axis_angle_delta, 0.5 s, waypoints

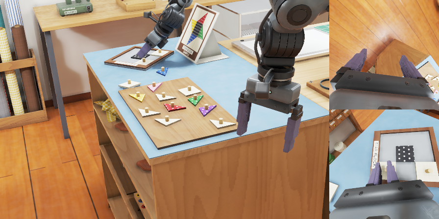R 368 -556 54, 52 -45 -72, -65 -76 0, 19. L 387 455 179, 13 -2 -99, 55 -83 9, 94. Base. Camera 815 1188 653, -26 -86 -43, -95 32 -7

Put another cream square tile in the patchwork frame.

right position: 4.2 9.8 2.7; rotation: -0.23 -0.45 0.86 3.0; gripper: 3.6
left position: 0.0 0.0 0.0
base: 0.0 0.0 0.0
